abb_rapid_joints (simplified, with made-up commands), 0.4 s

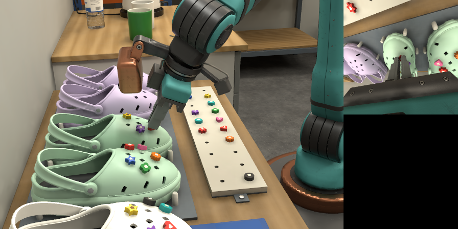R joints -60 3 106 -29 66 55, 467 505 88, 44 -11 -89, -22 95 -23, 5. Camera 264 1239 446, 20 -89 -41, -98 -21 -3
MoveAbsJ [-59.9,3.0,106.0,-29.0,65.7,55.1], v10, fine, tool0;
g_MoveTo 5.5;

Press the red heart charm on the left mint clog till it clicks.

MoveAbsJ [-59.5,3.9,107.3,-29.4,63.7,55.8], v20, fine, tool0;
g_MoveTo 7.7;
